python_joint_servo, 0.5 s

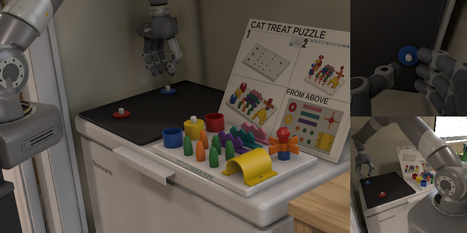R joints 7 47 14 72 -32 74 -89, 732 12 92, 0 0 -100, 23 97 0, 24, tips 0 -24 176, 30 22 178, 0 23 178, -30 22 178. Torso joints 743. Base. Camera -755 -1031 591, 77 53 -35, 54 -84 -9
arm.servo_j([0.128, 0.821, 0.247, 1.250, -0.563, 1.290, -1.558])
arm.gripper.move(0.024)
arm.move_thumb(0.000, -0.024, 0.176)
arm.move_index(0.030, 0.022, 0.178)
arm.move_middle(0.000, 0.023, 0.178)
arm.move_ring(-0.030, 0.022, 0.178)
torso.move(0.743)
base.move(0.000, 0.000, 0.000)

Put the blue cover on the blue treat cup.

arm.servo_j([0.127, 0.874, 0.244, 1.266, -0.550, 1.207, -1.521])
arm.move_thumb(0.000, -0.024, 0.175)
